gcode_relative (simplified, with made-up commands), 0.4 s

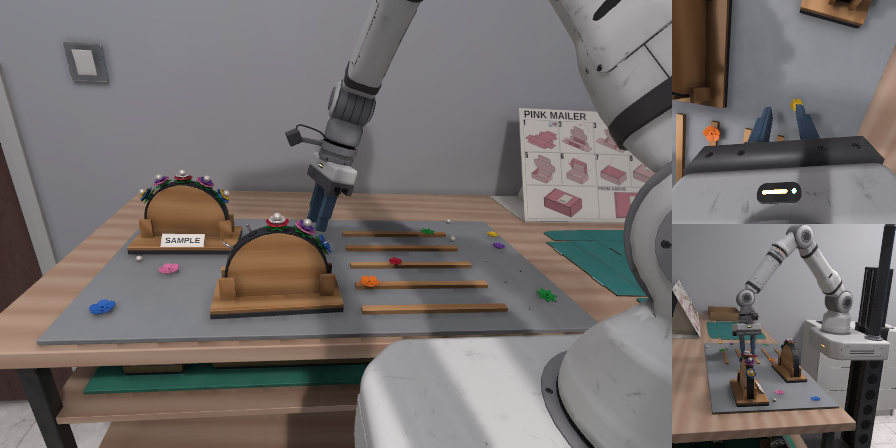R 553 231 78, -6 24 -97, 95 31 1, 34. Base. Camera -102 277 367, 91 -12 -41, -10 -99 5

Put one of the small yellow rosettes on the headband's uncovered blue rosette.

G91 G1 X18.1 Y7.4 Z-30.0 A-12.5 B-2.9 C6.8 S33.6
